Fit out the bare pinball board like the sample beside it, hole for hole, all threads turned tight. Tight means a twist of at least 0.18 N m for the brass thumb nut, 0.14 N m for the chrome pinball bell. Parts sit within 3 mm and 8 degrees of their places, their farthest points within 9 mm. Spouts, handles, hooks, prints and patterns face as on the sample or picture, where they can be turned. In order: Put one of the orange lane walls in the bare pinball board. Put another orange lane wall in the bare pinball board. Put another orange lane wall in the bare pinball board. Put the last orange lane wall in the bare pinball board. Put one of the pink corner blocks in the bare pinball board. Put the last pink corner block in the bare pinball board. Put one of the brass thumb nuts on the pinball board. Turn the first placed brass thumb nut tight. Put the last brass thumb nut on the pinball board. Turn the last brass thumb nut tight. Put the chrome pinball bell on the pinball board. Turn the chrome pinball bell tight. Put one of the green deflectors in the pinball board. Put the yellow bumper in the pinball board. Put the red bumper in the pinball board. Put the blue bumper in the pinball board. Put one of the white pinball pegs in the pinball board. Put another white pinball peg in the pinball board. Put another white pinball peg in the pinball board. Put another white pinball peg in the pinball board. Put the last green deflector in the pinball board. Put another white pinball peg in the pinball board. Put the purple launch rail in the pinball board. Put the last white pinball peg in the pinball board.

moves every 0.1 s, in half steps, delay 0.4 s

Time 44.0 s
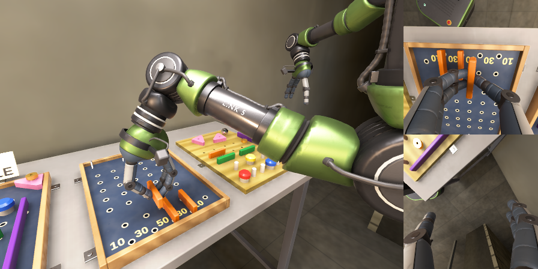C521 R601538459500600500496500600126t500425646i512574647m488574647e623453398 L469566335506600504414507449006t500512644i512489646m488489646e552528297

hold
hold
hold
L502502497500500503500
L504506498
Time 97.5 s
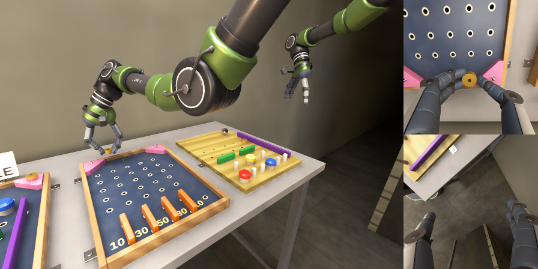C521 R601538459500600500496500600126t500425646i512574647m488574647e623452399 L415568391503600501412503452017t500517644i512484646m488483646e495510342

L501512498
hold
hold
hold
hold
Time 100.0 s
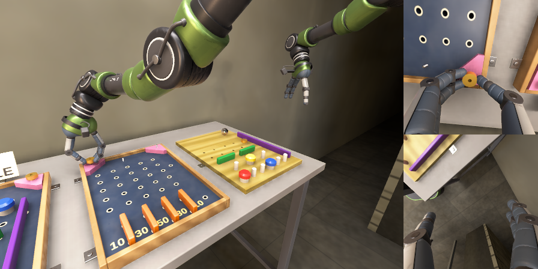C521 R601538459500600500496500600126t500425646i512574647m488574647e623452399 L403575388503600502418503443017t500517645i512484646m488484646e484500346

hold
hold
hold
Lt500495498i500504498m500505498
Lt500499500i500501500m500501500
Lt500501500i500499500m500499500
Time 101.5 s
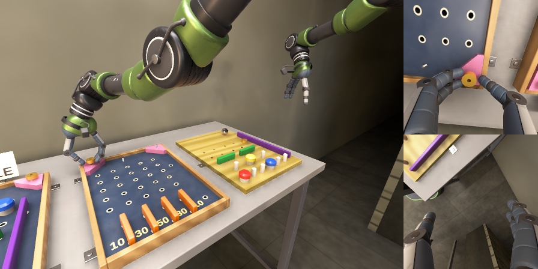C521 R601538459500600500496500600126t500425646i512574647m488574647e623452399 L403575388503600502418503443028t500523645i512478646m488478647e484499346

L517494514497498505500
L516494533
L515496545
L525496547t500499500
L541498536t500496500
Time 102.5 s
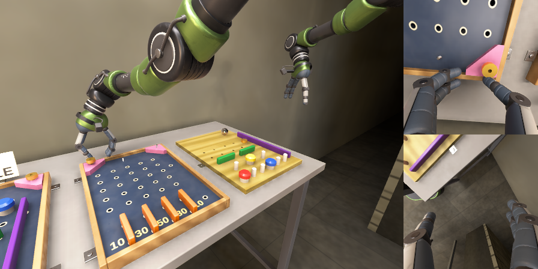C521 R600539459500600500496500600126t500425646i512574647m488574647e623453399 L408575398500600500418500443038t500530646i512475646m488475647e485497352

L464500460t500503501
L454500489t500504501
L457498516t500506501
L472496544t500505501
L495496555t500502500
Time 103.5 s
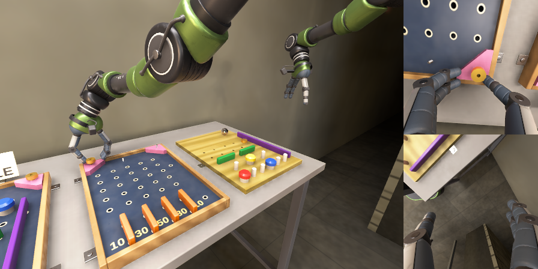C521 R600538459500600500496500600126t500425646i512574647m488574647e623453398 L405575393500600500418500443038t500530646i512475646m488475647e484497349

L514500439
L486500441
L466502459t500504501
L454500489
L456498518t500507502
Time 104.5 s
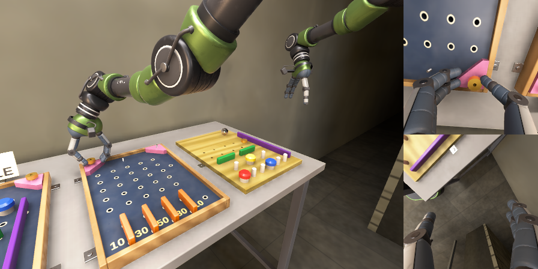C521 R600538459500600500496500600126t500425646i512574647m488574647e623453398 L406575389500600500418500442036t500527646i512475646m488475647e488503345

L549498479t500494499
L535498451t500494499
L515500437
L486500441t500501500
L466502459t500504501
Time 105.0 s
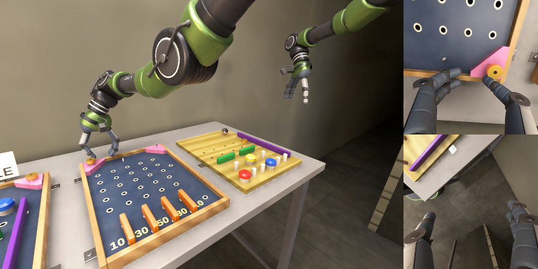C521 R600539460500600500496500600126t500425646i512574647m488574647e623452399 L409575398500600500418500443038t500530646i512475646m488475647e487499351

L454502489t500506501
L457500516t500507501
L472496544t500506501
L495496555
L523494551
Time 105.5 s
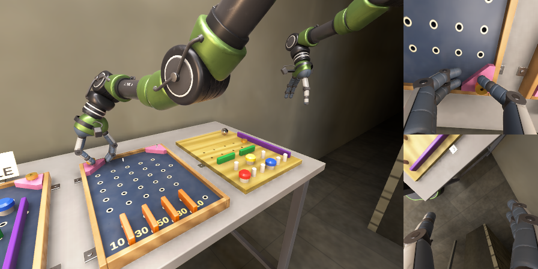C521 R601538459500600500496500600126t500425646i512574647m488574647e623452399 L410575387500600500418500443030t500522645i512475646m488475647e492507344

L540494533t500497500
L551496504t500495499
L549498476t500494499
L535498451t500495499
L512500438
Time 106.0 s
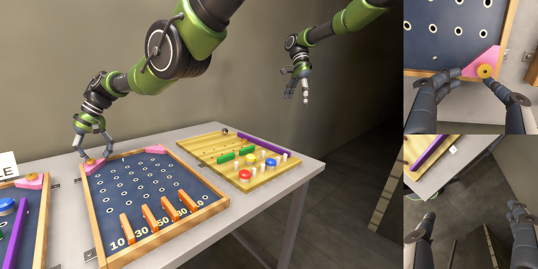C521 R600539459500600500496500600126t500425646i512574647m488574647e623453399 L406575397500600500418500443039t500531646i512475646m488475647e484496351

L485500438
L469502451t500504501
L472500470
Lt500505501
Lt500502501
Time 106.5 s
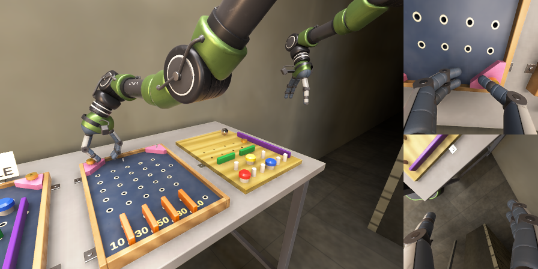C521 R601538459500600500496500600126t500425646i512574647m488574647e623452399 L413575391500600500418500443030t500521644i512475646m488475647e493506345

Lt500501500
L505496496
hold
hold
hold
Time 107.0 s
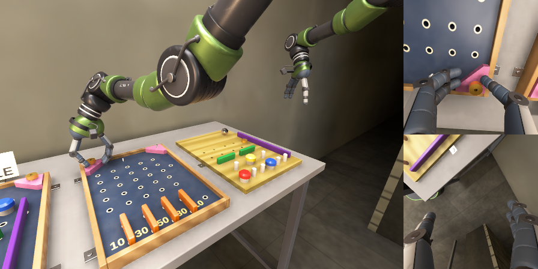C521 R600539459500600500496500600126t500425646i512574647m488574647e623453399 L409576386500600500418500443035t500527646i512475646m488475647e491507343

hold
hold
hold
L502498501
L499498504
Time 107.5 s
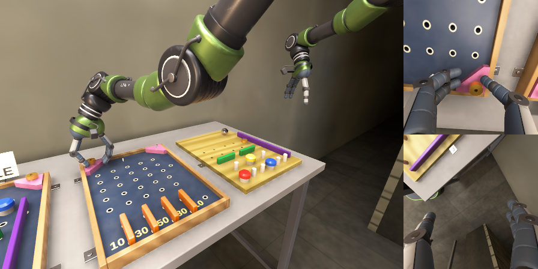C521 R601538459500600500496500600126t500425646i512574647m488574647e623452399 L409576386500600500418500443035t500526645i512475646m488475647e491507343

L497498508
L496498509
L495498511
L493496510
L491496509t500499500
L492496511t500498500
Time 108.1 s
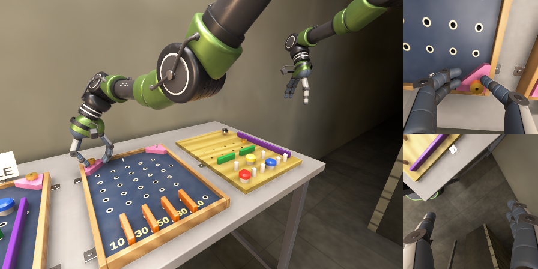C521 R601538459500600500496500600126t500425646i512574647m488574647e623453399 L409576387500600500418500443035t500527645i512475646m488475647e490506344

L494498513
L495498514t500497500
L497496515t500496500
L500496514t500495499
L502496514t500494499
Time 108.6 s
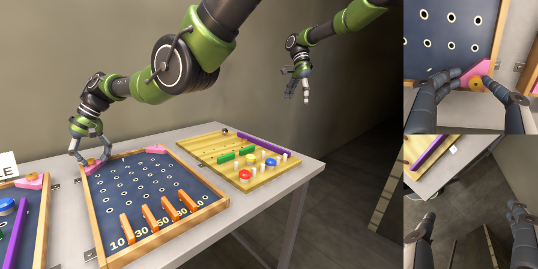C521 R601538459500600500496500600126t500425646i512574647m488574647e623453399 L406576389500600500418500442037t500528646i512475646m488475647e488502346

L504498515
L507498515t500493498
L510496514t500492498
L514496512t500491498
L515496510
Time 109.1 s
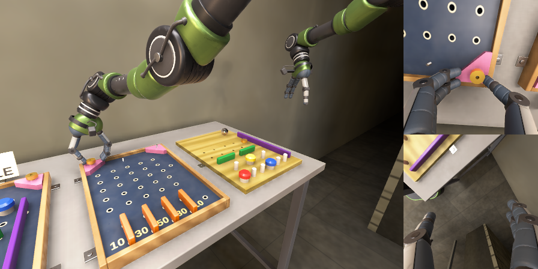C521 R600538459500600500496500600126t500425646i512574647m488574647e623453399 L405576392500600500418500443038t500530646i512475646m488475647e485499349

L516498509t500490498
L517498507
L519498504
L520496502
L519498501t500498499
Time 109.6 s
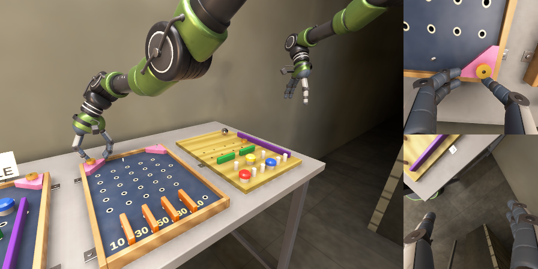C521 R600538459500600500496500600126t500425646i512574647m488574647e623452399 L405576396500600500418500443036t500528646i512475646m488475647e484497351

L517498497t500500499
L516498494t500502500
L516496494t500505501
L517498493t500506502
L514498490t500507502
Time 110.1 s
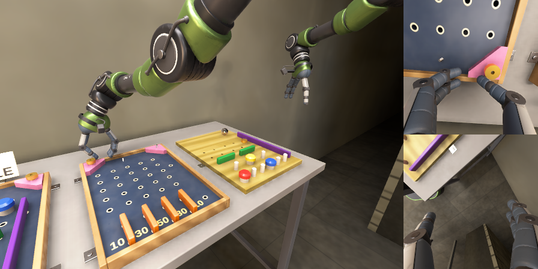C521 R601538459500600500496500600126t500425646i512574647m488574647e623452399 L409576397500600500418500443028t500520644i512475646m488475647e486497352

L515498486t500506502
L513500482t500506502
L511500481
L508500479t500507501
L506500477t500508501
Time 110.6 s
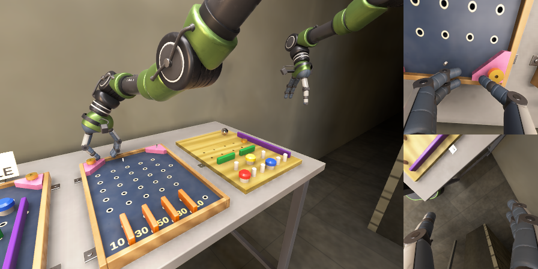C521 R601539459500600500496500600126t500425646i512574647m488574647e623452399 L411576397500600500418500443031t500523645i512475646m488475647e489501350

L503500478
L501500478t500510502
L498500479
L495500479t500511502
L491500481t500512502
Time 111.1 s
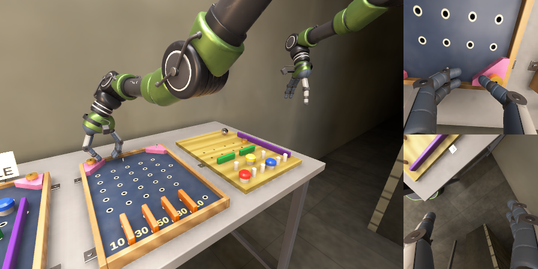C521 R601538459500600500496500600126t500425646i512574647m488574647e623452399 L413575394500600500418500443031t500523645i512475646m488475647e492505347

L488500482t500513502
L486500485
L485500487t500513502
L485498490t500510501
L487498494t500505500
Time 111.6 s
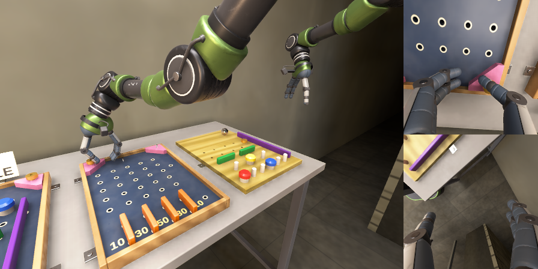C521 R601538459500600500496500600126t500425646i512574647m488574647e623452399 L414575391500600500418500443031t500522645i512475646m488475647e493507345

L489496495t500502500
L489496495t500498500
L488496496t500496500
L488496499t500493499
L489496502t500493499
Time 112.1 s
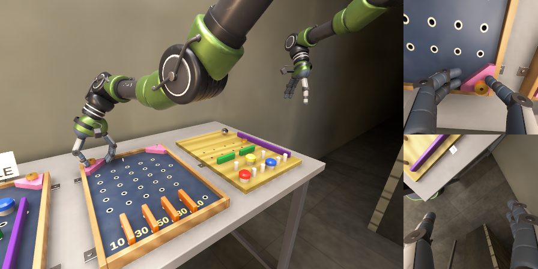C521 R600538459500600500496500600126t500425646i512574647m488574647e623453398 L410576388500600500418500443044t500535646i512475646m488475647e491506344

L492498504t500494499
L491496509
L493496510t500496500
L496496509t500496499
Lt500495499
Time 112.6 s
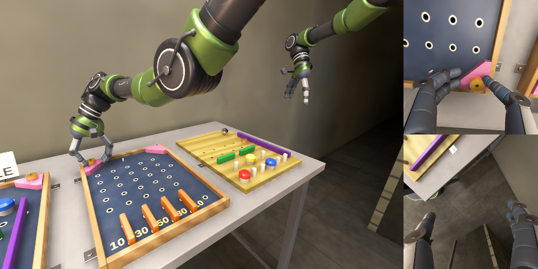C521 R601538459500600500496500600126t500425646i512574647m488574647e623452399 L407576388500600500418500443038t500529646i512475646m488475647e489504345

L502498504
Lt500495499
Lt500494499
hold
L501496498
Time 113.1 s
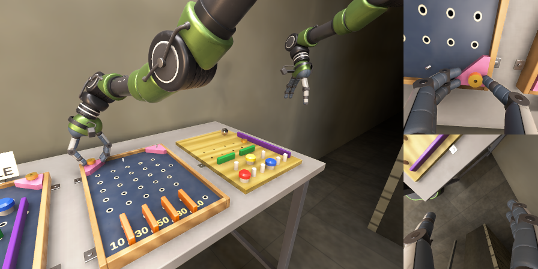C521 R600538459500600500496500600126t500425646i512574647m488574647e623453399 L406576390500600500418500443037t500528646i512475646m488475647e486501347

L493496490t500494499
L489496487t500494499
L490496490t500495499
Lt500499499
Lt500503500
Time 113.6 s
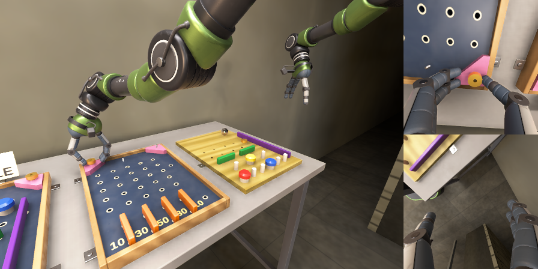C521 R601538459500600500496500600126t500425646i512574647m488574647e623453399 L405576390500600500418500443035t500527646i512475646m488475647e486501347

L502498497t500504501
hold
hold
Lt500501500
Lt500495500i500504501m500505500
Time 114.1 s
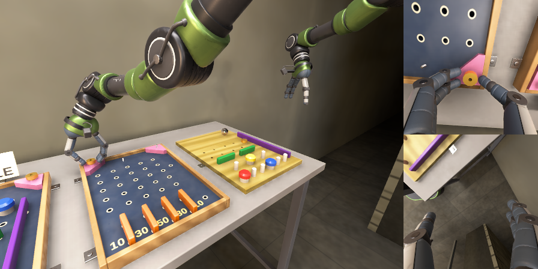C521 R601538459500600500496500600126t500425646i512574647m488574647e623452399 L403576389500600500418500443031t500523645i512475646m488475647e485500347

hold
L502494497t500495500i500504500m500505500
Lt500495500i500506500m500505500
Lt500495500i500506500m500505500
Lt500495500m500505500
Lt500499500i500506500m500501500
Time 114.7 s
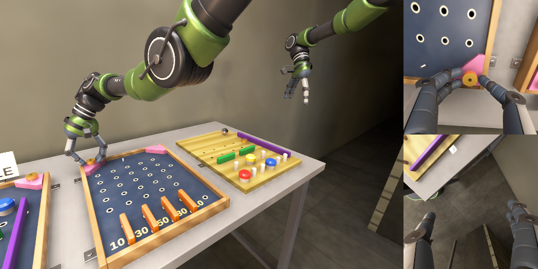C521 R601538459500600500496500600126t500425646i512574647m488574647e623452399 L403576389500600500418500443028t500523646i512477647m488477647e485499347

Lt500494498i500505498m500505498
Lt500482492i500513495m500514495
Lt500472485i500521490m500522490
Lt500469483i500523489m500524489
L504496498i500523489
Lt500472484
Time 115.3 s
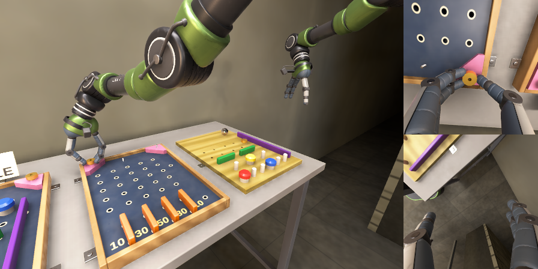C521 R601538459500600500496500600126t500425646i512574647m488574647e623452399 L403576389500600500418500443018t500518646i512483647m488482647e485500347

hold
hold
L504496498500514500500
L504496498500530500500
L504494498499540502500
L504496498500542503500
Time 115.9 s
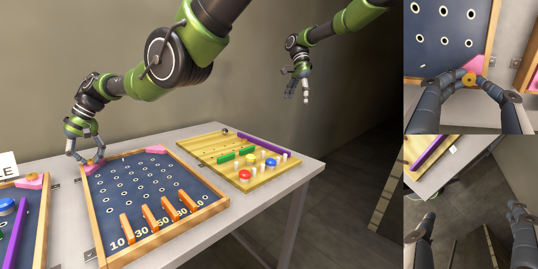C521 R600538459500600500496500600126t500425646i512574647m488574647e623452399 L403576388500600500418500443015t500516644i512484646m488484646e485500347

L504496498500544503500
L504496498502544501500
L504496498500544500500
L504496498500542500500
L504496498500542500500
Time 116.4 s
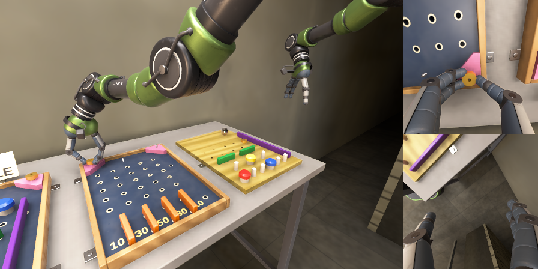C521 R600538459500600500496500600126t500425646i512574647m488574647e623452399 L403576388500600500407500463014t500516644i512484646m488484646e487504344

L504494498502544501500
L504494498500544503500
L504494498500544503500
L504494498500542500500
L504494498500542500500
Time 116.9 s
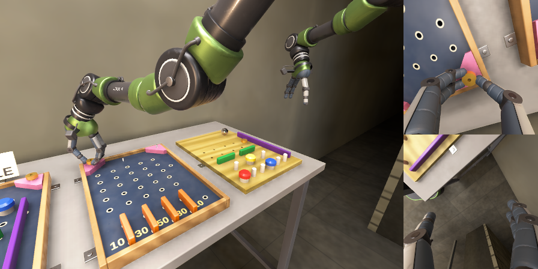C521 R600538459500600500496500600126t500425646i512574647m488574647e623452399 L403576389501600500400501495015t500516644i512484646m488484646e490508340

L505496496500544500500
L505494496502542501500
L505494496502530501500
hold
hold
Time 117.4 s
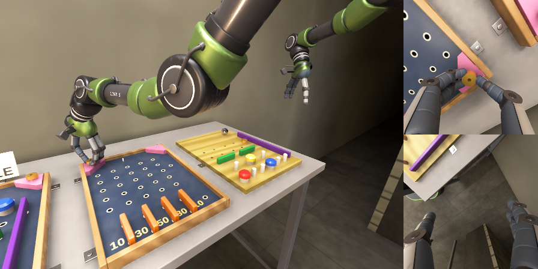C521 R600538459500600500496500600126t500425646i512574647m488574647e623452399 L403576389500600500404500527015t500516644i512484646m488484646e492510336

hold
L504496498500500500500
hold
hold
hold
Lt500476488i500520491m500520492
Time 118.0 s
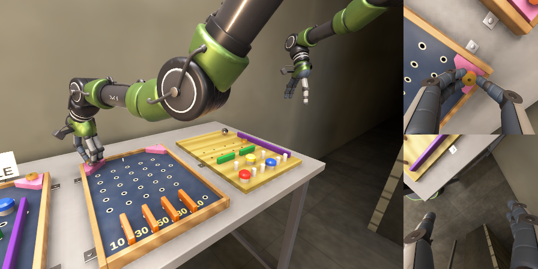C521 R600538459500600500496500600126t500425646i512574647m488574647e623452399 L403576389500600500409500542015t500516644i512485646m488484646e492511335

Lt500489496i500509497m500509497
Lt500501500i500499500m500499500
Lt500502500i500498500m500498500
Lt500502500i500497500m500497500
Lt500503500i500496500m500496500
Lt500506500i500492500m500493500
Lt500508500i500494500
Lt500505500m500496500
hold
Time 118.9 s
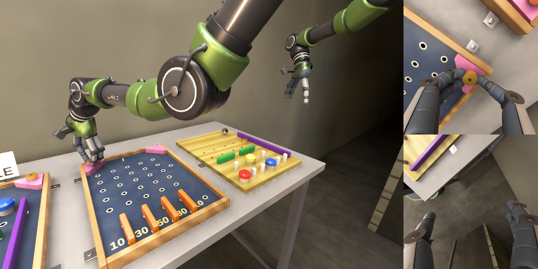C521 R601538459500600500496500600126t500425646i512574647m488574647e623453399 L403576389500600500409500542021t500520645i512482646m488481646e492511335

hold
L502496497500494500500
L502496497500488500500
L502496497500476500500
L502496497500466500500
L502496497500460500500
